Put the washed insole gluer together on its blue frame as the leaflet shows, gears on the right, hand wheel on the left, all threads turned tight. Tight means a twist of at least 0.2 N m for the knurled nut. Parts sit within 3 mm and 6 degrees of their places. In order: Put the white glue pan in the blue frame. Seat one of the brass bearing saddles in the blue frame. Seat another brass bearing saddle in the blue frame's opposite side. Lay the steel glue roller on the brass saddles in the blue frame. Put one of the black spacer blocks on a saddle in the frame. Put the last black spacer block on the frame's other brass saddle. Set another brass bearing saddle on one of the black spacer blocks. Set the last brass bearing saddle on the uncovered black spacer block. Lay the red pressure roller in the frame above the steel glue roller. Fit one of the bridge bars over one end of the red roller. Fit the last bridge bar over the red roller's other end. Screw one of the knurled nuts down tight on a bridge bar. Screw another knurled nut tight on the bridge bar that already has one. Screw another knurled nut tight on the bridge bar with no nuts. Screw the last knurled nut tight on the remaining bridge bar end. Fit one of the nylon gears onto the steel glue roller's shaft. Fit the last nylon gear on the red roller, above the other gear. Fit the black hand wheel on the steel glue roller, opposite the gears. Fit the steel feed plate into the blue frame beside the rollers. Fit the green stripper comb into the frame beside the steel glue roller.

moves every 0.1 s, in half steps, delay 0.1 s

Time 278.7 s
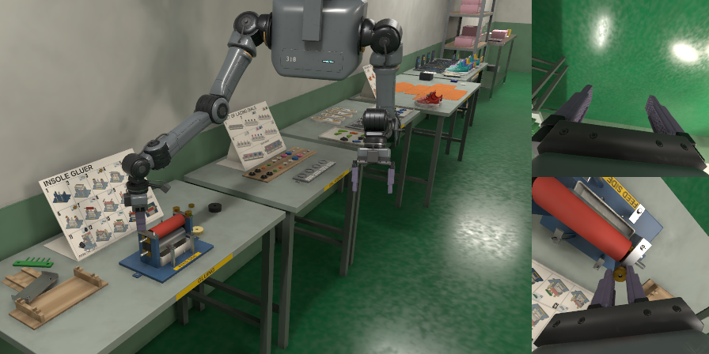C522 R403688601500600500512500401023e456603668 L586645588499594465595490471094e614624689

R503504504500608498500
R502504502500606500500
R502504502500606500500
R502504502500608500500
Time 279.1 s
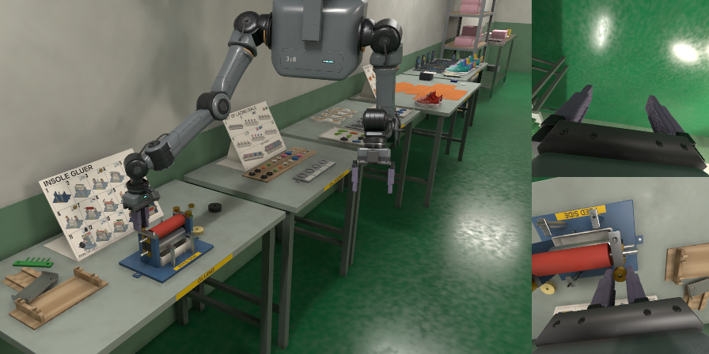C522 R403688601500600500436500423023e457598661 L586645589499594465595490471094e614624689

R502504502500608500500
R502504502500606500500
R502504502500598500513
R502504502500560498500
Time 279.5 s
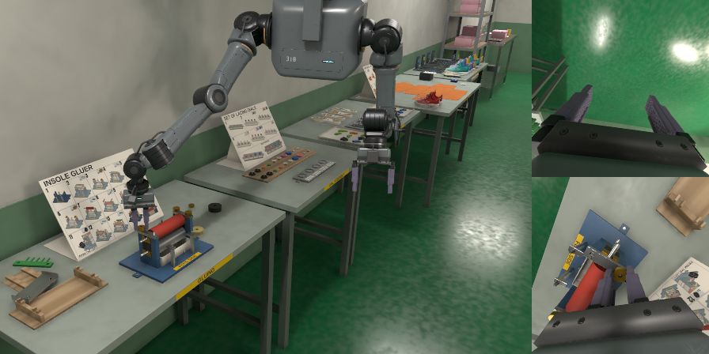C522 R403688601500600500401500484023e455592656 L586645589499594465595490471094e614624689

R502504502500520498500
hold
hold
hold
